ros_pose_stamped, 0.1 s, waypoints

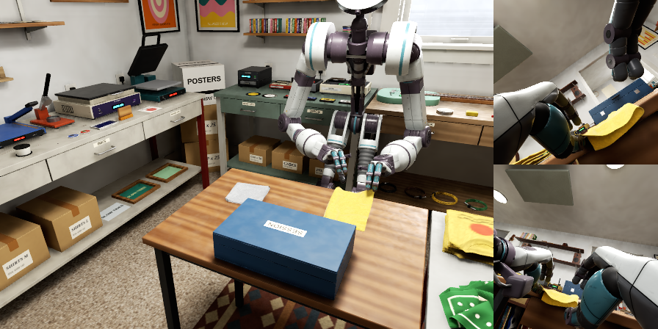R 515 66 816, 78 46 -42, 47 0 88, 50, tips 21 23 153, 30 93 155, 6 93 154. L 615 195 823, 88 1 -47, -47 1 -88, 21, tips 21 -37 153, 30 -78 154, 6 -78 154. Base. Camera 1824 294 1456, -80 -42 -42, -45 89 -2
right_pose: {position: {x: 0.5151, y: 0.0664, z: 0.8157}, orientation: {x: 0.503, y: 0.676, z: 0.497, w: 0.208}}
right_gripper: {position: 0.0496}
right_thumb: {thumb_x: 0.0214, thumb_y: 0.0232, thumb_z: 0.1532}
right_index: {index_x: 0.0298, index_y: 0.0934, index_z: 0.1546}
right_middle: {middle_x: 0.0056, middle_y: 0.0931, middle_z: 0.1544}
left_pose: {position: {x: 0.6155, y: 0.1946, z: 0.8230}, orientation: {x: -0.604, y: 0.607, z: -0.361, w: 0.370}}
left_gripper: {position: 0.0205}
left_thumb: {thumb_x: 0.0215, thumb_y: -0.0370, thumb_z: 0.1533}
left_index: {index_x: 0.0295, index_y: -0.0779, index_z: 0.1543}
left_middle: {middle_x: 0.0057, middle_y: -0.0779, middle_z: 0.1541}
base: {forward: 0.0000, left: 0.0000, turn_left: 0.000}

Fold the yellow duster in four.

right_pose: {position: {x: 0.5154, y: 0.0667, z: 0.8155}, orientation: {x: 0.504, y: 0.678, z: 0.494, w: 0.206}}
right_gripper: {position: 0.0488}
right_thumb: {thumb_x: 0.0217, thumb_y: 0.0225, thumb_z: 0.1530}
right_index: {index_x: 0.0298, index_y: 0.0935, index_z: 0.1546}
right_middle: {middle_x: 0.0057, middle_y: 0.0933, middle_z: 0.1544}
left_pose: {position: {x: 0.6137, y: 0.1937, z: 0.8210}, orientation: {x: -0.604, y: 0.610, z: -0.362, w: 0.363}}
left_gripper: {position: 0.0097}
left_thumb: {thumb_x: 0.0214, thumb_y: -0.0434, thumb_z: 0.1533}
left_index: {index_x: 0.0295, index_y: -0.0727, index_z: 0.1543}
left_middle: {middle_x: 0.0057, middle_y: -0.0726, middle_z: 0.1541}
base: {forward: 0.0003, left: 0.0000, turn_left: 0.000}
